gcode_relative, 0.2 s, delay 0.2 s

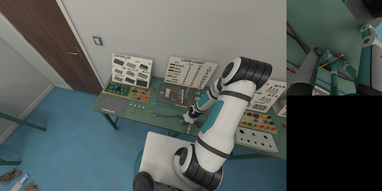R 413 -88 855, 0 -4 -100, 19 98 -4, 4, tips 0 -9 133, 99 -32 140, 7 9 134, -6 9 134, -102 -33 139. Base. Camera 11 204 1760, 53 14 -83, 25 -97 0

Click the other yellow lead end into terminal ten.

G91 G1 X1.1 Y-1.5 Z15.3 A-0.7 B-0.6 C0.0 S0.0
M100 (index) -1.0 0.2 0.4
